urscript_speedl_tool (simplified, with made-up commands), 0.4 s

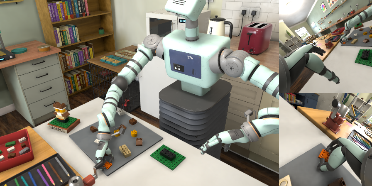R -172 732 689, 25 95 -16, -52 0 -85, 16, tips 14 18 91, 15 58 91, 5 37 57. L 232 538 568, -35 91 20, 92 30 26, 81, tips 13 10 103, 18 -89 104, 3 -90 105. Base. Camera 739, -2 48 88, 100 5 0

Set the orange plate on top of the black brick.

right: speedl(in_tool([0.019, -0.011, -0.024, 0.00, 0.00, 0.00]), a=5)
right: rq_move(251)
right: set_thumb([0.000, 0.000, 0.000])
right: set_index([0.000, 0.000, 0.000])
right: set_middle([0.000, 0.003, -0.008])
left: speedl(in_tool([0.000, 0.000, 0.000, 0.00, 0.00, 0.00]), a=5)
left: rq_move(0)
left: set_thumb([0.000, 0.000, 0.000])
left: set_index([0.000, 0.000, 0.000])
left: set_middle([0.000, 0.000, 0.000])
set_base([0.000, 0.000, 0.000])
